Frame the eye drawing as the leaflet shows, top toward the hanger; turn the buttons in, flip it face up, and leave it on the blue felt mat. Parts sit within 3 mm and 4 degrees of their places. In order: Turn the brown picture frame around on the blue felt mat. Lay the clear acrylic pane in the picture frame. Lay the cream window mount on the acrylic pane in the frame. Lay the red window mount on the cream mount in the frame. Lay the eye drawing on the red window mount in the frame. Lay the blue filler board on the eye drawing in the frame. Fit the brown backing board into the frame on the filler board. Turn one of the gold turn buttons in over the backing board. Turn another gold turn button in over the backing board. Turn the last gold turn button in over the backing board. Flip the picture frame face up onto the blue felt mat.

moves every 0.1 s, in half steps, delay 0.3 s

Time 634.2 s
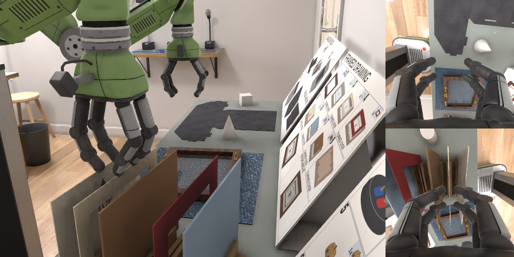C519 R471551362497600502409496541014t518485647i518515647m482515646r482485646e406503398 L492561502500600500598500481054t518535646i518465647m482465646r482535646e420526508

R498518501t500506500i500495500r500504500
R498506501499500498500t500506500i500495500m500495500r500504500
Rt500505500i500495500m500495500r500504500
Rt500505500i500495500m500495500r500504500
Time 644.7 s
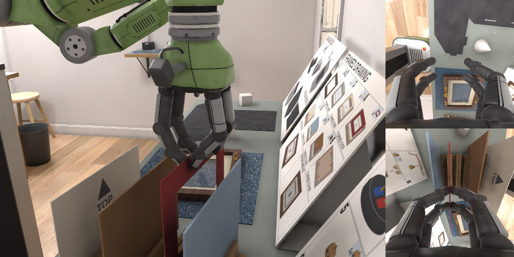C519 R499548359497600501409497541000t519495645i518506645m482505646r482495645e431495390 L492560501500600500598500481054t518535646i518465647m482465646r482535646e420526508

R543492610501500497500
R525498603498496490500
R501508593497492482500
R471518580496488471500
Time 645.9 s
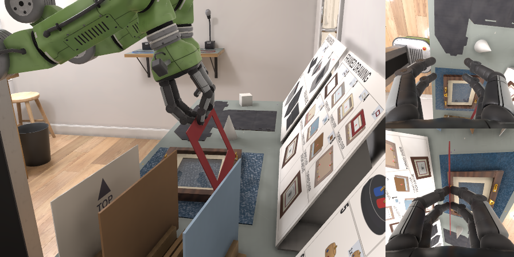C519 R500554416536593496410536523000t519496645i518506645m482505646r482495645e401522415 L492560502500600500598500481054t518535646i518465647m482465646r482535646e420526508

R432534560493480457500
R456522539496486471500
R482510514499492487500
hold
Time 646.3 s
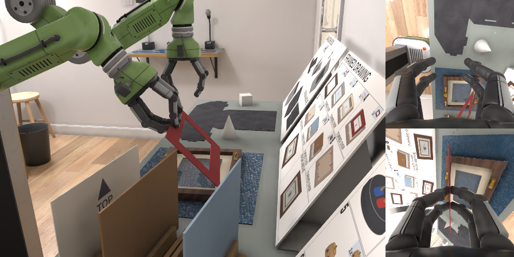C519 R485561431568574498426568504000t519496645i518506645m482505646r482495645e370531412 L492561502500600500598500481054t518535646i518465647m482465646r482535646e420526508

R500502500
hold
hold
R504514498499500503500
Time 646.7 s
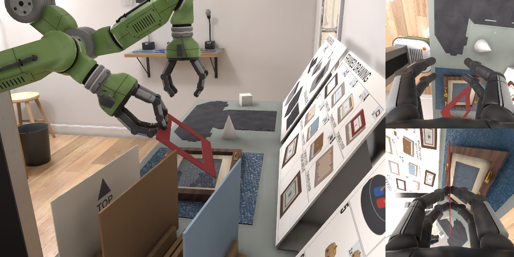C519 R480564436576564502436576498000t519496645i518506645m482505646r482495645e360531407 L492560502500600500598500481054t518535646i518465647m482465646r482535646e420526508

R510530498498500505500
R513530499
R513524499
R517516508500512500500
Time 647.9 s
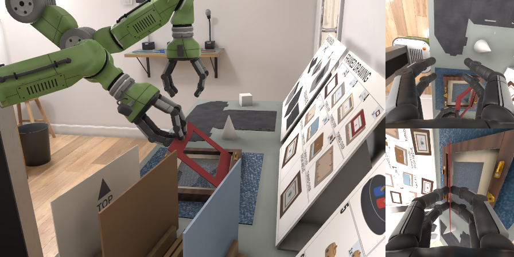C519 R489571440572568487433574511000t519493646i518508647m482508646r482493646e375534413 L492561502500600500598500481054t518535646i518465647m482465646r482535646e420526508

R487486501503500503500t500493501i500508500m500508500r500492500
R471512504503500501500t500496501r500495501
R464536507502500504500m500501501
R463554505501502508500
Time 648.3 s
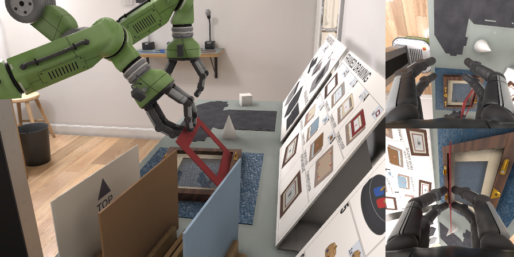C519 R493566440562577488424563514009t519487646i518512646m482512646r482488646e384532417 L492561502500600500598500481054t518535646i518465647m482465646r482535646e420526508

R467560505501500508500
R476560504501500508500i500500501
R482556503
R486542502502500504500
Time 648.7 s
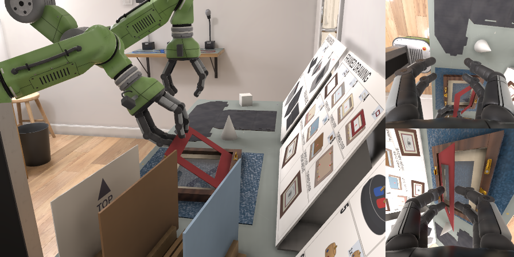C519 R486573441560579488422561515018t519483646i518517646m482517647r482483647e380533415 L492560502500600500598500481054t518535646i518465647m482465646r482535646e420526508

R487528501502500504500
R492512501502500504500
R490504502501500506500
R487500501501500508500m500501500
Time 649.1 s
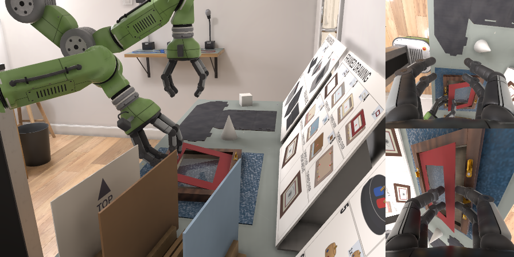C519 R482585442556582489419557515018t519483646i518518647m482517647r482483647e378534414 L492561502500600500598500481054t518535646i518465647m482465646r482535646e420526508

R487498501501500508500m500502500
hold
Rm500502500
hold
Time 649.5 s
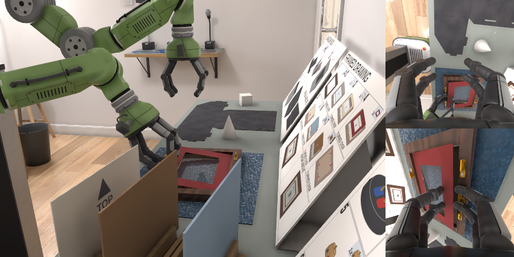C519 R480587442553584490417554516018t519483646i518517647m482515647r482483647e378534414 L492561502500600500598500481054t518535646i518465647m482465646r482535646e420526508

hold
R500458461505506517500t500502500i500496499m500498500r500503499
R501418421510512533500t500506498i500489496m500491497r500510496
R503400405512516538500t500512496i500482493m500483494r500518493
R502402403513516540500t500500501i500501501m500501501r500499501
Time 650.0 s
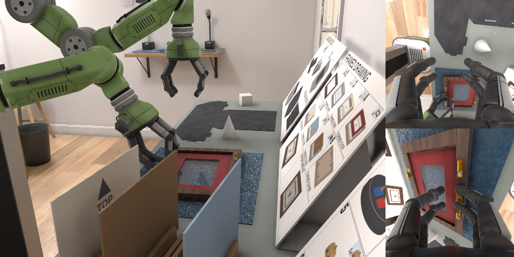C519 R480587442551586490416552516018t519483646i518517647m482517646r482483647e379534414 L492561502500600500598500481054t518535646i518465647m482465646r482535646e420526508

R504402403512516538500t500496502i500507503
R499410402510516537500
R492422401508514534500m500503501
R483438401507510527500m500501500
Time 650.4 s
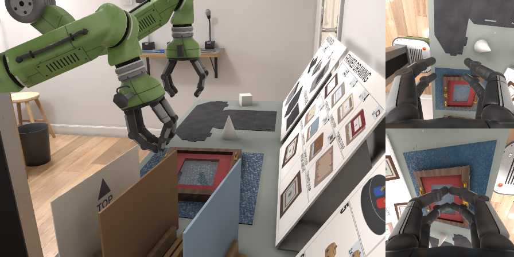C519 R479569424526596494408527528000t519491644i518506643m482507644r482494643e389527416 L492561502500600500598500481054t518535646i518465647m482465646r482535646e420526508

R473456396504508520500
R465474393504506514500
R458490392
R452502390
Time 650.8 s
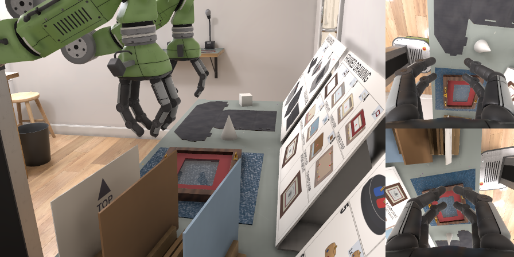C519 R478553403503600500408503538013t519485647i518515647m482515647r482486647e402513411 L492561502500600500598500481054t518535646i518465647m482465646r482535646e420526508

R450508389
R452508399
R469504437
R489500479
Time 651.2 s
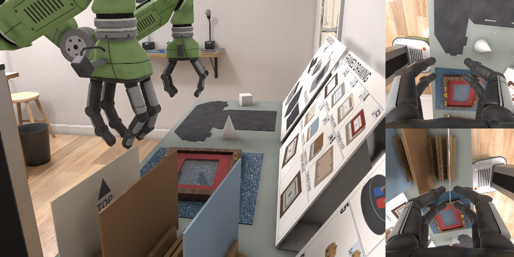C519 R469550380498600503409497541013t519485647i518515647m482515647r482485647e401508405 L492561502500600500598500481054t518535646i518465647m482465646r482535646e420526508

hold
hold
R498522501498500501500
R496542502t500503500i500497500m500497500r500503500
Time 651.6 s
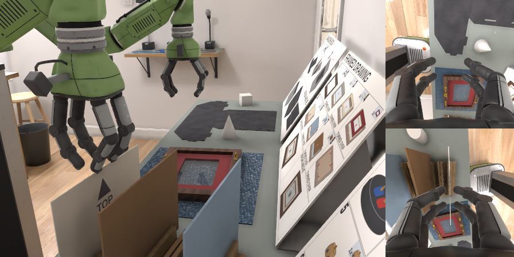C519 R463551366497600502409497541013t519485647i518515647m482515647r482485647e399508401 L492560501500600500598500481054t518535646i518465647m482465646r482535646e420526508

R496536502t500505500i500495500m500495500r500505500
R498518501t500505500i500495500r500505500
Rt500505500i500495500m500495500r500505500
Rt500505500i500495500m500495500r500505500
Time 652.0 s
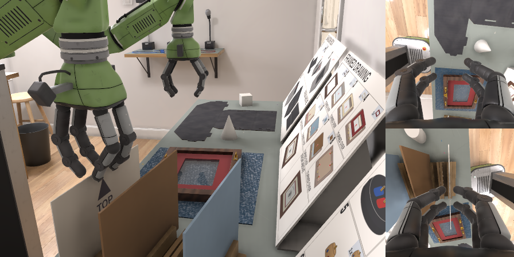C519 R463556366497600501409496541013t519486647i518515647m482515647r482486647e399511402 L492561502500600500598500481054t518535646i518465647m482465646r482535646e420526508

Rt500505500i500495500m500495500r500505500
R498496501t500501499i500498499m500498499r500502499
R498476501t500512493i500482490m500482490r500518490
R501456502t500523485i500466477m500467477r500533477
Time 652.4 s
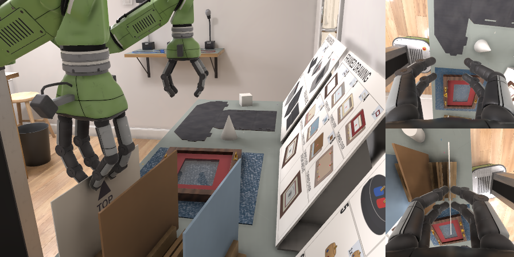C519 R463558366497600501409497541000t519492647i518509647m482509647r482492647e399512402 L492561502500600500598500481054t518535646i518465647m482465646r482535646e420526508

R507452517t500530479i500459467m500459467r500541467
R516458537i500460468m500460469r500539469
R529472568i500460469m500461470
R541486595t500528481
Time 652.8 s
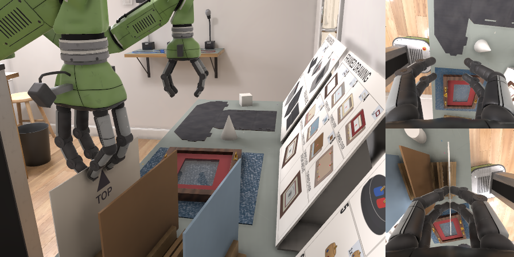C519 R463553366497600501409497541000t519495646i518506646m482506645r482495645e399509402 L492561501500600500598500481054t518535646i518465647m482465646r482535646e420526508

R548494610
R549494614500500500500
R548494612e532490528
R545494609501500497500e530488529
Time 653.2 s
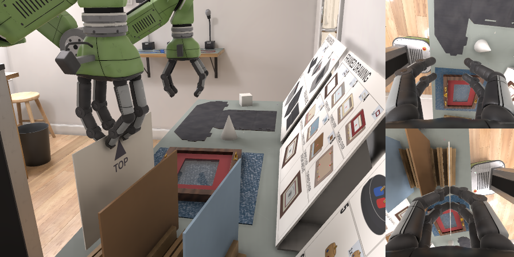C519 R469547380497600501409497541000t519495645i518506645m482506645r482495645e402506405 L492560502500600500598500481054t518535646i518465647m482465646r482535646e420526508

R536498598501496491500
R524508586498492481500
R509518566495486469500
R493526549494482461500
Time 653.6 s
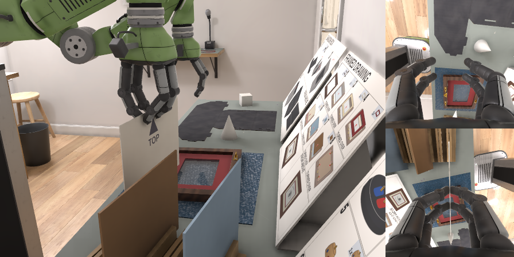C519 R480546403497600500409497541000t519495645i518506645m482506645r482495645e408505411 L492560502500600500598500481054t518535646i518465647m482465646r482535646e420526508

R484530539493480457500
R484532538492480456500
R486532539494480455500
R488532538494480455500
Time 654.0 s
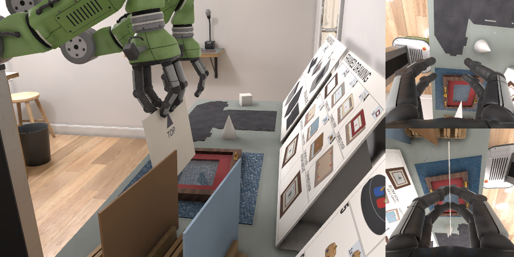C519 R484549417512599497407512533000t519495645i518506645m482506645r482495645e401516415 L492561502500600500598500481054t518535646i518465647m482465646r482535646e420526508

R488532538491480454500
R488534538491478454500
R485534537493478453500
R486532534494480457500
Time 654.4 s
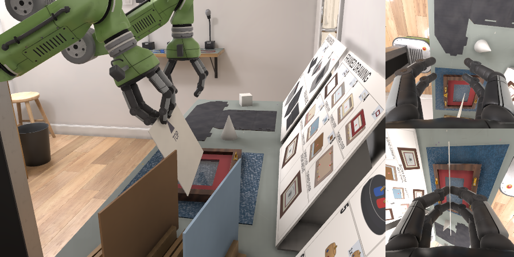C519 R481557427547588496413547516000t519495645i518506645m482506645r482495645e381528415 L492561502500600500598500481054t518535646i518465647m482465646r482535646e420526508

R490518522497488473500
R497506508
R500502500498498496500
hold
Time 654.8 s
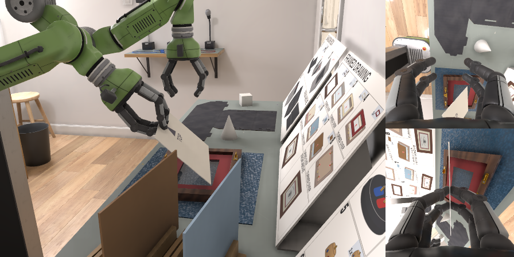C519 R480563435573568500432573500000t519495645i518506645m482506645r482495645e362532408 L492560502500600500598500481054t518535646i518465647m482465646r482535646e420526508

hold
R506514498
R512528497501502502500
R513530499
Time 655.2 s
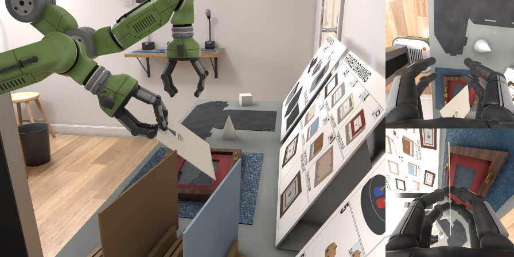C519 R480564436576564501436576498000t519495645i518506645m482506645r482495645e360532407 L492561502500600500598500481054t518535646i518465647m482465646r482535646e420526508

R511524500
R518514507500510500500
R525508518500522500500t500522487i500468479m500469480r500531480
R527500521500526500500t500508496i500488494m500488494r500512494
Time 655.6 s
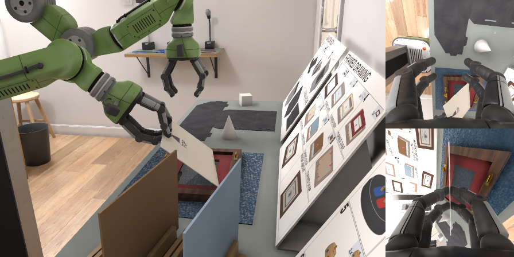C519 R482569436576565501435576499000t519495645i518506645m482506645r482495645e362533408 L492560502500600500598500481054t518535646i518465647m482465646r482535646e420526508

R524498520500524500500t500499500i500500501m500500501r500499500
R521494513500516504500t500499500i500501500m500501500
R519486505501508513500t500499500i500501500m500501500r500499500
R523478497503504523500t500498499i500502499m500502499r500499499
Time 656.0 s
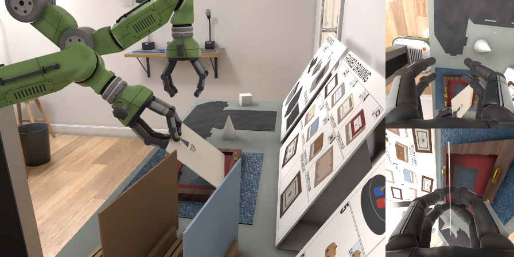C519 R486571438576565493435576506000t519495645i518506645m482506645r482495645e370535410 L492560502500600500598500481054t518535646i518465647m482465646r482535646e420526508

R524474496505500526500t500494500i500505500m500505500r500494500
R508476499505500517500t500491500i500509500m500509500r500490500
R486484502t500493501i500507501m500508501r500492501
R469510505502500504500t500496501
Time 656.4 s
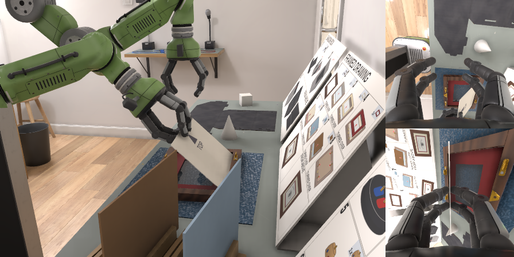C519 R492569440568571486430570513000t519492646i518509646m482509646r482492646e380534415 L492560502500600500598500481054t518535646i518465647m482465646r482535646e420526508

R464534507501498506500
R463552505501500508500
R467560505502500510500
R474564505501500508500
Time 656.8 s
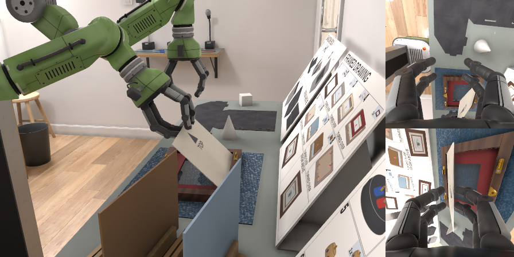C519 R490567440562577488424563515016t519484646i518516647m482517646r482484646e382533416 L492561502500600500598500481054t518535646i518465647m482465646r482535646e420526508

R480558504501500506500
R486544502502500504500
R491528499502500504500
R491514499502500504500
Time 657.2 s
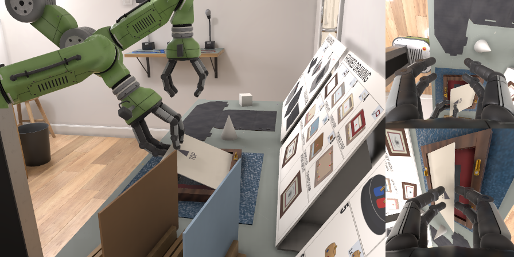C519 R484580441557581489420558515017t519484646i518517647m482517646r482484646e379534415 L492561502500600500598500481054t518535646i518465647m482465646r482535646e420526508

R489502500502500504500
R487500501501500508500m500501501
R488498503501500508500
R492498501m500502501
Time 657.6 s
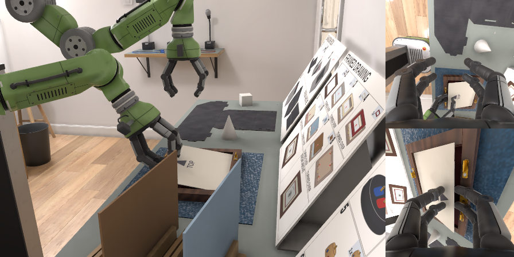C519 R482587442555583489418556516017t519484646i518517647m482516646r482484646e378535414 L492561502500600500598500481054t518535646i518465647m482465646r482535646e420526508

R496498500501498502500
hold
R498500501500500500500m500502501
R498500501
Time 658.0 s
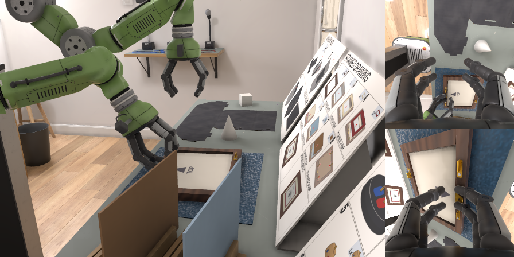C519 R479587442551586490416552516017t519483646i518517647m482516646r482484646e378535414 L492561502500600500598500481054t518535646i518465647m482465646r482535646e420526508

Rm500502501
R504494494501500502500t500502500i500498500m500500501r500501500
R529472461502504510500t500503499i500494498m500495498r500504499
R555448426506510519500t500508497i500487495m500487495r500511496
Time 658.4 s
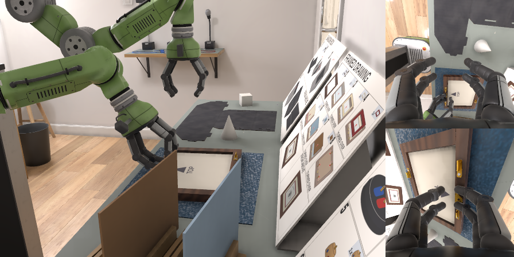C519 R479587442550586491416551516017t519483646i518517647m482516647r482484646e378535414 L492561502500600500598500481054t518535646i518465647m482465646r482535646e420526508

R567436408508512525500t500500501i500500501m500499499r500500501
R568432405507510527500t500498501i500504501m500503501
R569432407507510527500
R569430407507512525500i500503501
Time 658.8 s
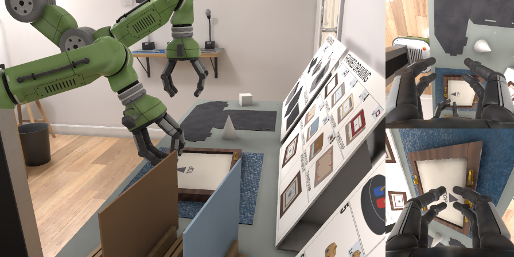C519 R485582434544589491413545520008t519487645i518511645m482512645r482487645e385533416 L492560502500600500598500481054t518535646i518465647m482465646r482535646e420526508

R569432407507512525500
R568432405507512525500
R562436406506510524500
R555440405505510522500
